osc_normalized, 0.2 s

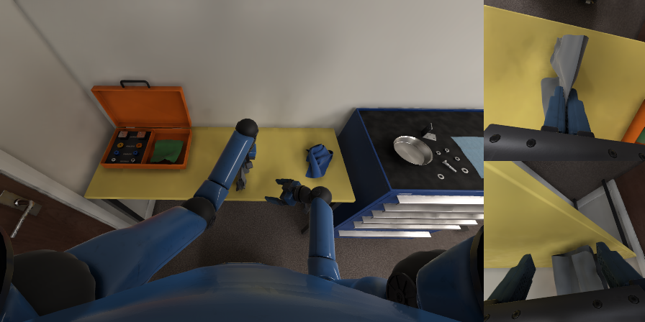R 471 -142 63, 41 63 -66, -84 54 0, 90. L 559 3 147, 0 9 -100, 1 100 9, 7. Base. Head 0 57. Camera 100 0 887, 54 0 -84, 0 -100 0

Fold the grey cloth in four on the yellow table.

[0.000, 0.000, 0.000, 0.000, 0.000, 0.000, -0.92, 0.000, 0.000, 0.000, 0.000, 0.000, 0.000, 0.84, 0.000, 0.000, 0.000, 0.000, 0.000]
